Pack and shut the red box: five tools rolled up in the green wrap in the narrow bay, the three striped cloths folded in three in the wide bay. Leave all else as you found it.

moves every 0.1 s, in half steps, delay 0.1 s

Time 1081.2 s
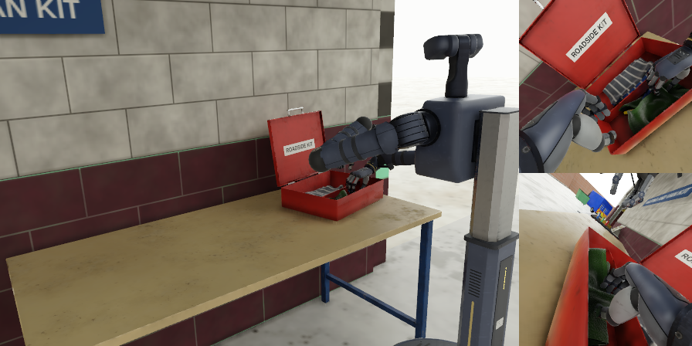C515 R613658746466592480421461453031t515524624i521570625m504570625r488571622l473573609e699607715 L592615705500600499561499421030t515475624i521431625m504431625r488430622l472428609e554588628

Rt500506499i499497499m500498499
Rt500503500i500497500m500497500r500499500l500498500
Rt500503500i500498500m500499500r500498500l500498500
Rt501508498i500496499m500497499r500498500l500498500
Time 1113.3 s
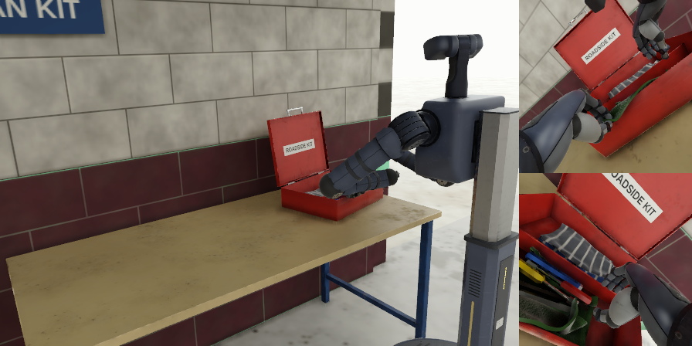C515 R614644752493600507428490569044t515517624i521576625m504576625r488577622l473579609e699627693 L599647697469588536557548433000t516455622i520442625m504444624r487447622l472446609e562610616

R500498500
hold
R498504499t500505500i500495500m500495500r500494500l500496500
R496512500502498504500e511500502
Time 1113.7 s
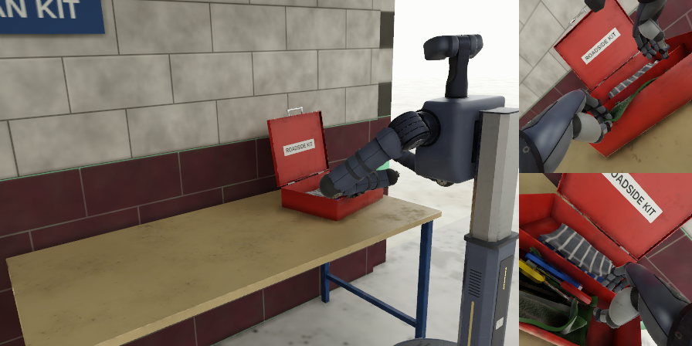C515 R614644752493600507428490569043t515518624i521576625m504576625r488577622l473579609e698627693 L599647697469588536557548433000t516455622i520442625m504444624r487447622l472446609e562610616

R496522500504496505500t500505500i500495500m500495500r500494500e522500506
R495530501506496506500t500501500i500499500m500499500l500496500e526502504
R492534502506496506500t501506499i500497500m500498500e518504497
R491532499506496506500t501500500i500499500m500499500
